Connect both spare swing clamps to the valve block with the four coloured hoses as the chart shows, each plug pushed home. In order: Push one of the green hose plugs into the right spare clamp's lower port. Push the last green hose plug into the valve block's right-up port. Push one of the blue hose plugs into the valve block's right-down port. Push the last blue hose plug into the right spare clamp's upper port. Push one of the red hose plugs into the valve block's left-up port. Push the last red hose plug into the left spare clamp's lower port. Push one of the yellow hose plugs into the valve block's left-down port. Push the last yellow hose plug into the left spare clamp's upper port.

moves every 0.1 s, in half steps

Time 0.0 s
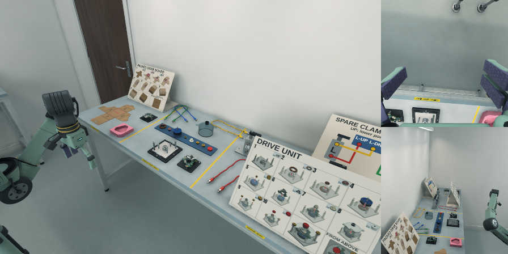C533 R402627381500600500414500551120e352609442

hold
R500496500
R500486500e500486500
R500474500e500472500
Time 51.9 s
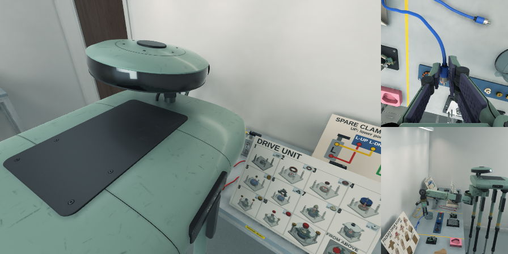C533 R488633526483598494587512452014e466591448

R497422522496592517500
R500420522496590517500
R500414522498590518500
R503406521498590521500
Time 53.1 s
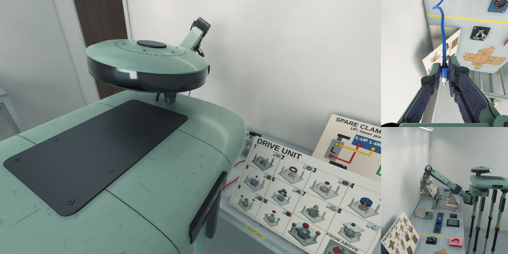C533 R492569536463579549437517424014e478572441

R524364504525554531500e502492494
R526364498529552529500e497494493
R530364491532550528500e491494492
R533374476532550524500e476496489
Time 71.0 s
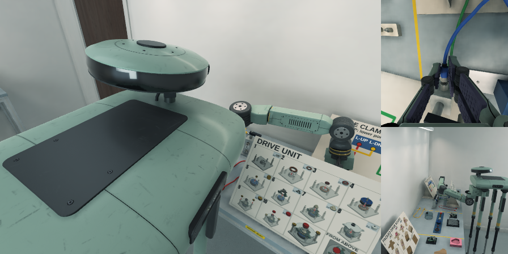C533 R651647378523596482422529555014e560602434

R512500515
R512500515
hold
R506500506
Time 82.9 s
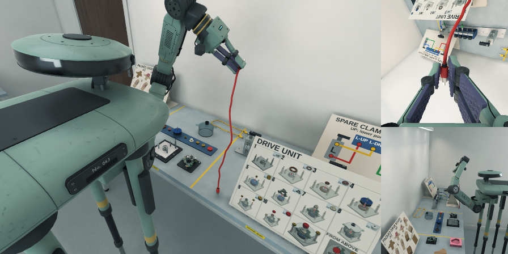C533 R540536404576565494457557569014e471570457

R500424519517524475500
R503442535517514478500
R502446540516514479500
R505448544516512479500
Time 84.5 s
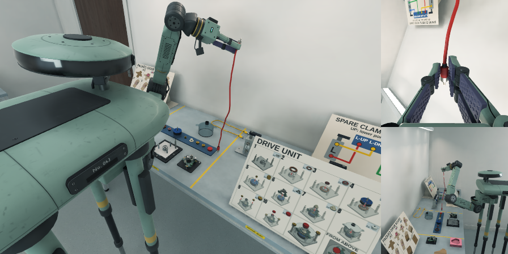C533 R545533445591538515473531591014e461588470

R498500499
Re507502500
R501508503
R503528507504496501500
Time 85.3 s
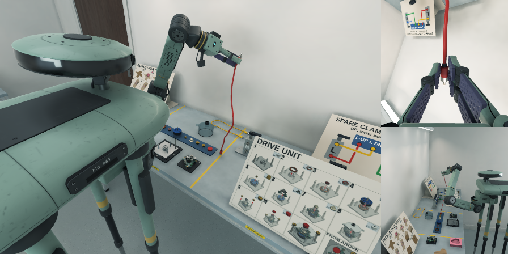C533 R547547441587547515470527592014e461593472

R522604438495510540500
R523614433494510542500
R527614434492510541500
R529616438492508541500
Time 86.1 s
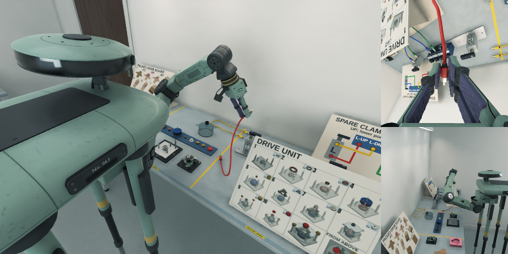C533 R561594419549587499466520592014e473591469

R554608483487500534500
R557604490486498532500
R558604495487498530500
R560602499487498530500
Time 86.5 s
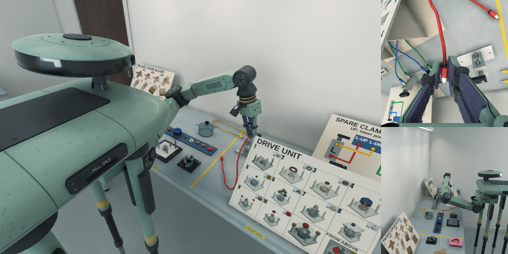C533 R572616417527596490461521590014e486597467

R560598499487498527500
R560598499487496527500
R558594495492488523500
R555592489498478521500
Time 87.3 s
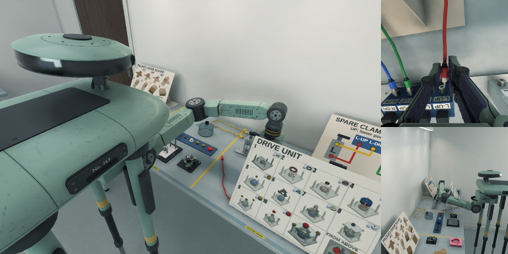C533 R594652412502600494427506568014e511608455

R530546479516458508500
R517524489509478504500
hold
R500498500501500498500
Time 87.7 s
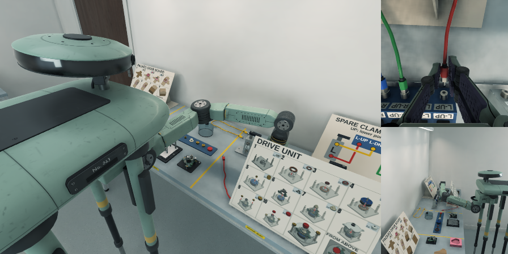C533 R597656410500600500418500557014e517608449

hold
R500500500
hold
hold
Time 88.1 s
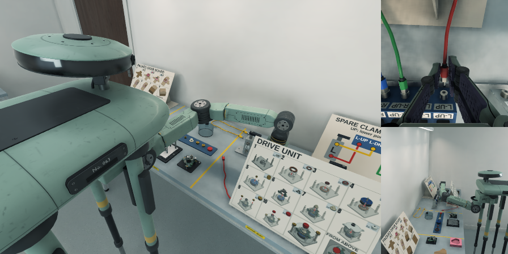C533 R597656410500600500418500557014e517608449

hold
hold
hold
R506502506
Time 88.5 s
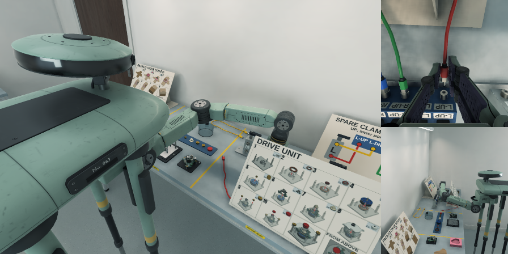C533 R597656410500600500418500557014e517608449

R508504513500502500500
R511504517
R511504517500504500500
R510502514
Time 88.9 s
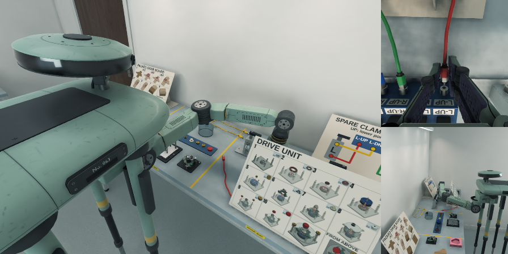C533 R599657413500600500419500559014e517608449

R508502510
R506500509
R508500510
R508500510
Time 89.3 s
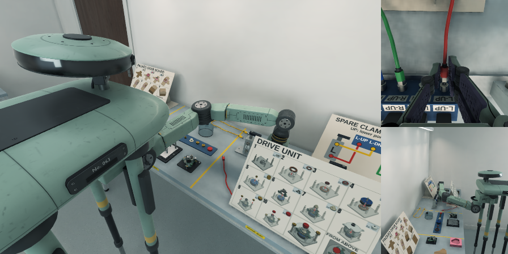C533 R600657415499600500419500559014e518609449

R509500511
R510500514
R512500515
R512500515
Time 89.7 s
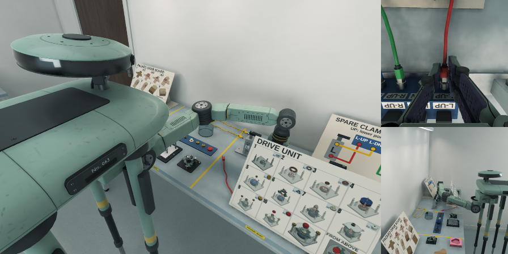C533 R601657416499600499419499559014e518609448

hold
R506500506
R503500502
R500500500
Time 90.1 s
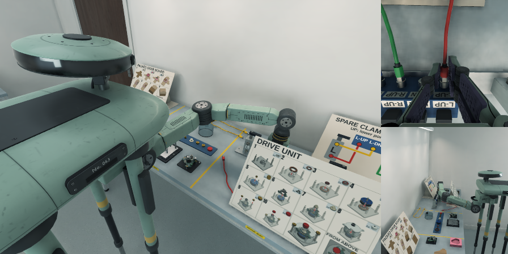C533 R602657417499600500419500559014e518609448

R499500497
hold
R498500499
hold
hold
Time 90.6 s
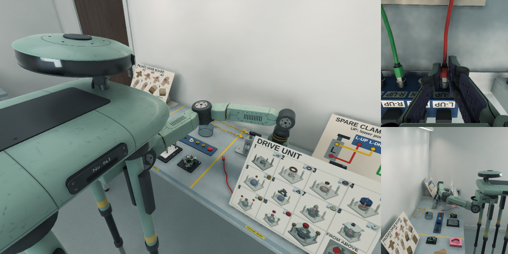C533 R602657417500600500419500559014e518608448

R499500497500500500516
hold
hold
hold
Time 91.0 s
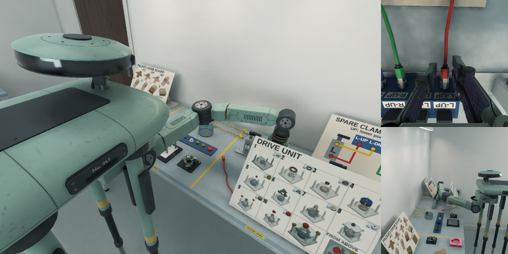C533 R601657416500600500419500559030e518608448

R499500502
hold
R497488498
R492468494
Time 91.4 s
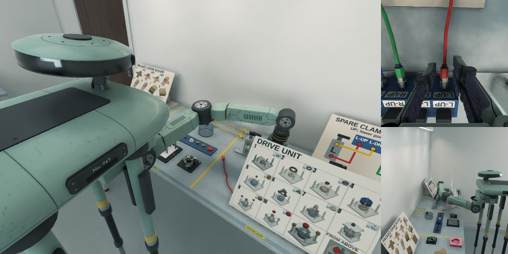C533 R601656416500600500419500559030e518608448

R468456501499498502500
R432462515499494502500e451488545
R402474536499486502500
R389484551497476501500
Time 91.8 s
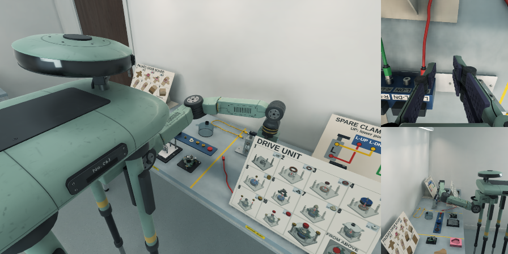C533 R586649420500600500415500553030e509605456

R384492562499466502500
R384500567502458501500
R390506561503458502500
R388508553501458503500
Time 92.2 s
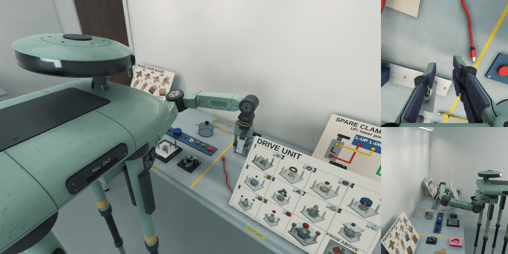C533 R563649432500600501404500528030e486604469

R401508537499464502500
R418508522499470502500
R446506510499480502500
R474502502
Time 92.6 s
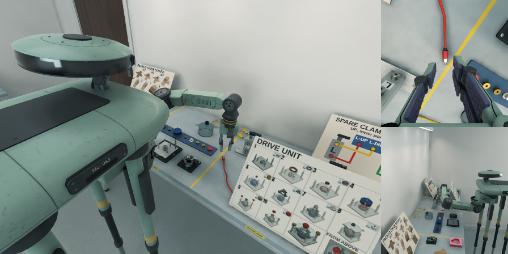C533 R548650436501600501400500510030e469604474

hold
hold
hold
hold
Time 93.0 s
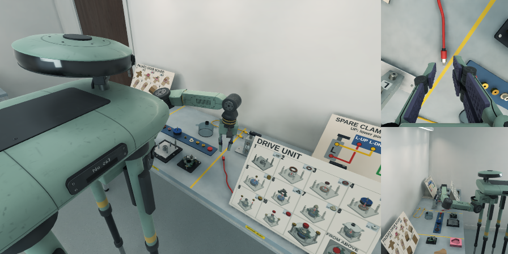C533 R548650436500600500400500510030e468604474

R501518496
R501536491
R500552486
R500558486
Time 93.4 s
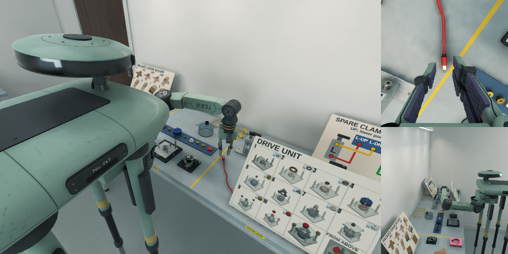C533 R548658434500600500400500510030e469607475

R499554490
R501544496
R500524500
R500512500
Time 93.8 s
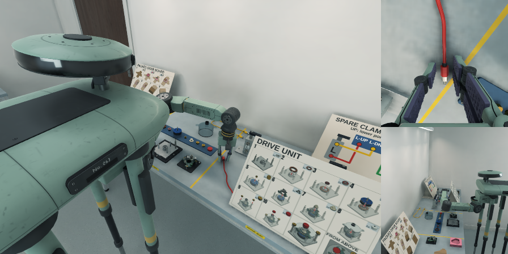C533 R548665433500600500400500510030e469611476

hold
hold
R500500500500498500477
hold
R500500500500500500500
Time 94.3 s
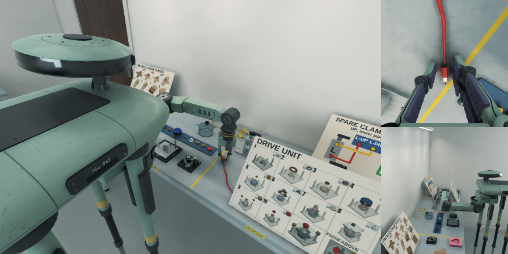C533 R548666433500600500400500509026e469611476

hold
hold
hold
hold
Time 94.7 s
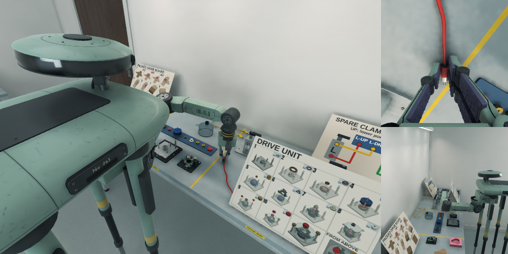C533 R548666433500600500400500509014e469611476

hold
hold
hold
R501480498
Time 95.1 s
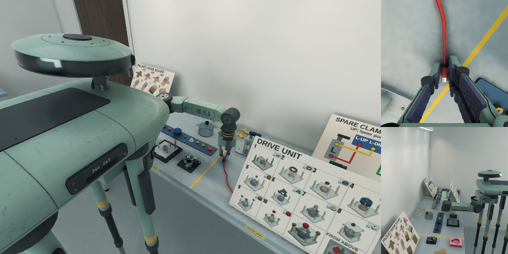C533 R548666433500600500400500509014e469611476

R507460497500506500500
R528448490500526500500
R554454483500548500500
R576474483500560500500
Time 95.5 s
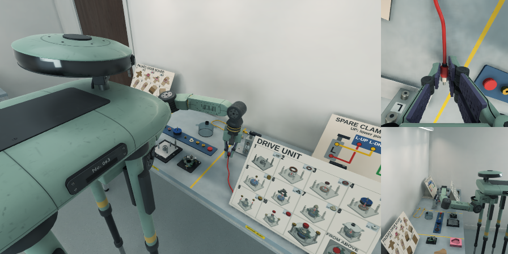C533 R556656431500600500405500531014e475608474

R584494486500562500500
R572512493500548500500
R553520499501530498500
R528516502499514497500
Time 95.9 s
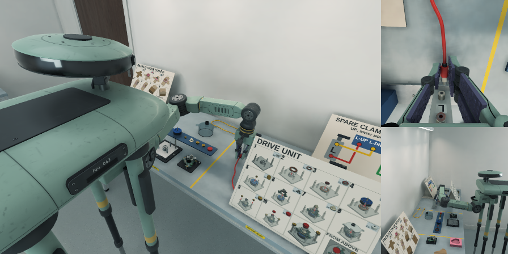C533 R569658430499600500419499558014e489610469

hold
hold
R500500500
hold
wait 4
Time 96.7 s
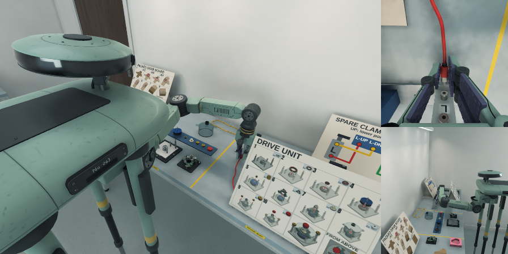C533 R570659430500600500419500558014e489610469

R506502506
R512504515
R514504519500502500500
R513504516
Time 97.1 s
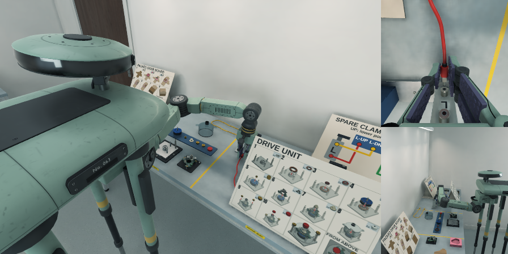C533 R572659433500600499419500559014e490611469

R509502511
R508502510
R508500510
R508500510
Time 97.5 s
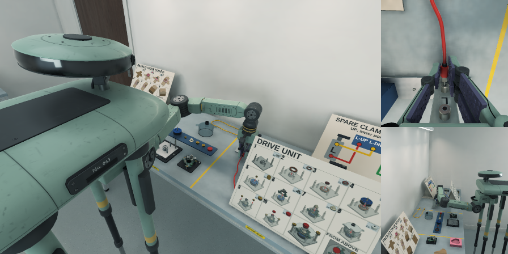C533 R573659435500600500419500559014e490611469

R509500511
R511500512
R513500513
R513502513
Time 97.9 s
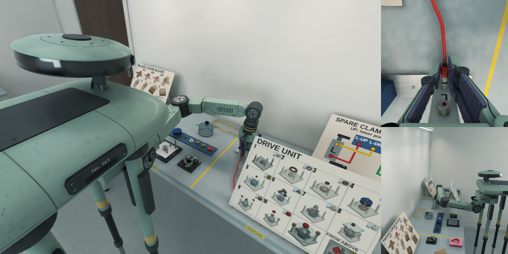C533 R574659436499600499419500559014e491611468

R513502513
hold
R506502506
R505502503
R503502499
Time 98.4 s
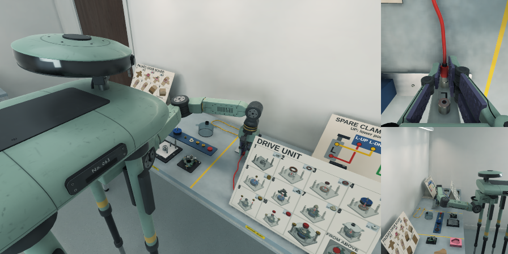C533 R575659437499600499419500559014e491611468

R501502498
hold
R501500498
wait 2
R501500498500502500516
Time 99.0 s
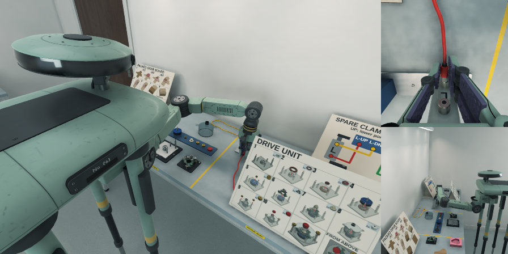C533 R575660437500600500419500559014e491611469

hold
hold
hold
hold
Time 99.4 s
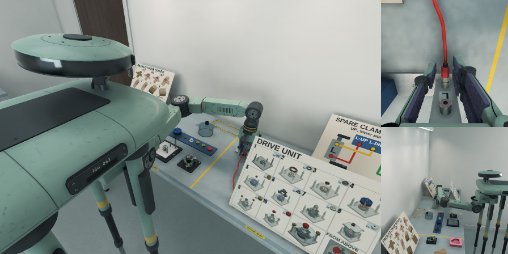C533 R575660436500600500420500559030e491611468

hold
R497488498500498500500
R492466494500496500500
R479440496500480500500
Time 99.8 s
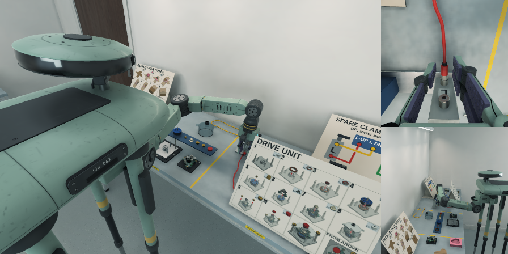C533 R574655436500600500418500558030e491609468

R460420502500450500500e460434502
R449416512499422502500e444418501
R449424519497404501500
R460442524497396501500e453458502
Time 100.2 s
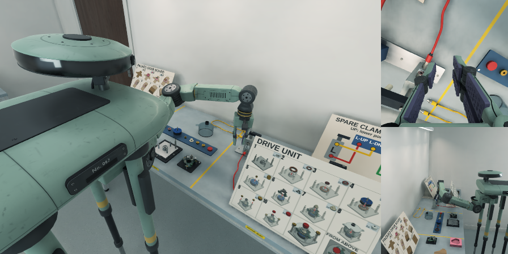C533 R564639438501600499400501505030e481596468

R473460530499392502500e466472501
R484476535501392503500
R495488537501396503500
R502498540499396502500
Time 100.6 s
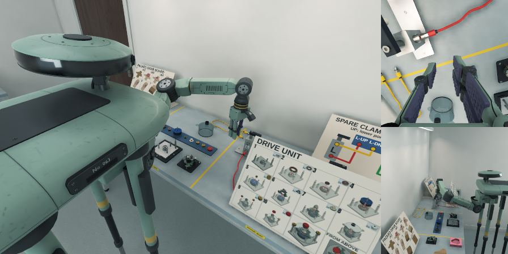C533 R561635445500600499423499436030e475589468

R510506543499394502500e496486495
R513512545499392502500e502494497
R518514548499394502500e509514504
R522516550500396500500e513520506
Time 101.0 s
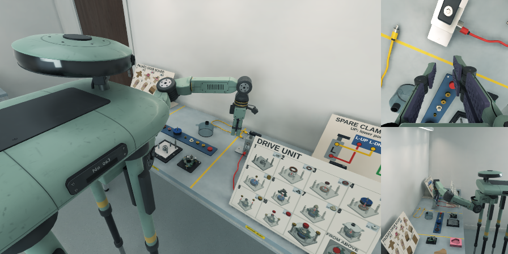C533 R564637455500600498488498401030e475588467

R525518553500394500500e514510500
R524516554502392501500e513496494
R525512557502392501500
R525510557503394499500e518508498
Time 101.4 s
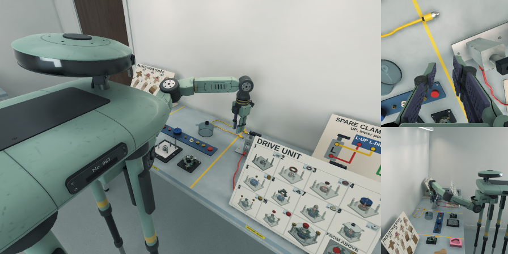C533 R569640466500600498559498419030e478589467

R526512555503396499500e522518500
R527514554503394499500e525512495
R526512548502396501500e528502490
R526514544502396501500
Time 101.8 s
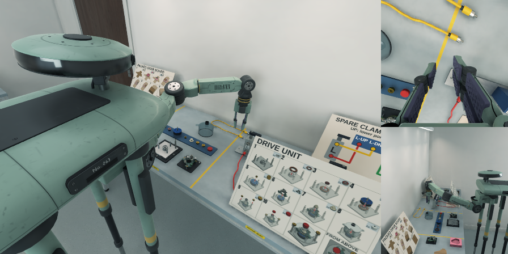C533 R574642477500600499598500482030e484592466

R530518539502394501500
R531522530502396501500
R532526524502394501500
R529526514503404499500
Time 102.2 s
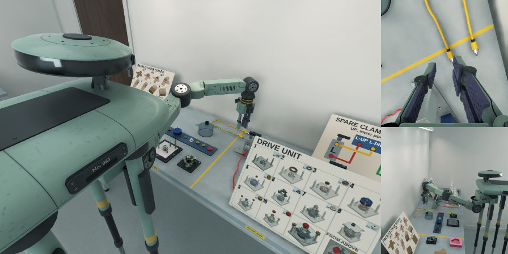C533 R580647483499600500585501553030e492593463

R526526508501422498500
R518516502501448498500
R507508500
hold
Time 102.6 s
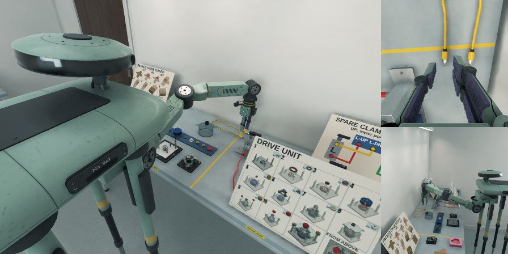C533 R583650483500600500565500576030e496595461

R500500500500500500500
hold
hold
R498516503
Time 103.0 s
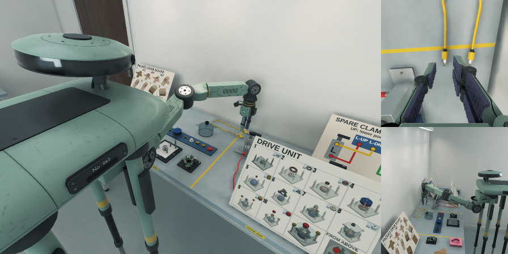C533 R583650483500600500565500576030e496595461

R494534506500502500500
R491554511500504500500
R493558510
R494554508500502500500
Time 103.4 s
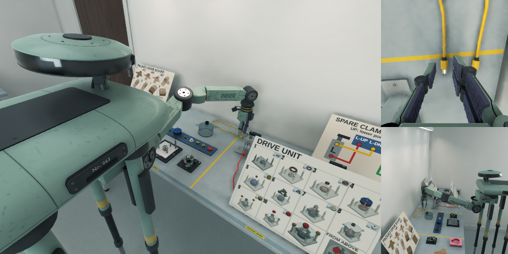C533 R582661485500600500566500575030e494598464

R498544503
R499526502
R500512500
hold
